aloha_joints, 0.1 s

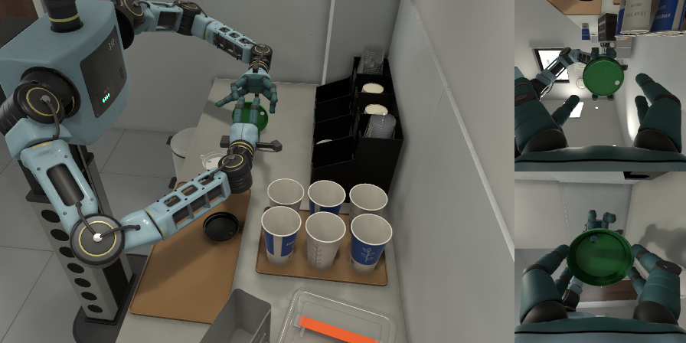R joints 41 40 -56 101 -44 43 -82, 450 40 231, -1 100 -4, 2 -4 -100, 82, tips 19 -49 132, 19 49 131, -19 48 132, -19 -48 132. L joints 39 65 -56 102 -21 57 -9, 443 122 224, 2 -100 -8, 100 1 2, 112, tips 19 56 131, 19 -92 115, -19 -40 131, -19 63 131. Torso joints 805. Base. Camera 591 -845 855, -10 74 -67, 99 13 0
[0.687, 1.140, -0.970, 1.774, -0.368, 0.995, -0.153, 1.00, 0.019, 0.056, 0.131, 0.019, -0.092, 0.115, -0.019, -0.040, 0.131, -0.019, 0.063, 0.131, 0.721, 0.698, -0.978, 1.761, -0.760, 0.747, -1.431, 0.73, 0.019, -0.049, 0.132, 0.019, 0.049, 0.131, -0.019, 0.048, 0.132, -0.019, -0.048, 0.132, 0.805, 0.000, 0.000, 0.000]

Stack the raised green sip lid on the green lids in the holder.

[0.664, 1.048, -0.985, 1.811, -0.353, 0.912, -0.165, 1.00, 0.019, 0.056, 0.131, 0.019, -0.092, 0.115, -0.019, -0.040, 0.131, -0.019, 0.063, 0.131, 0.694, 0.667, -0.962, 1.752, -0.735, 0.728, -1.448, 0.60, 0.019, -0.044, 0.132, 0.019, 0.041, 0.132, -0.019, 0.038, 0.132, -0.019, -0.040, 0.132, 0.805, 0.000, 0.000, 0.000]
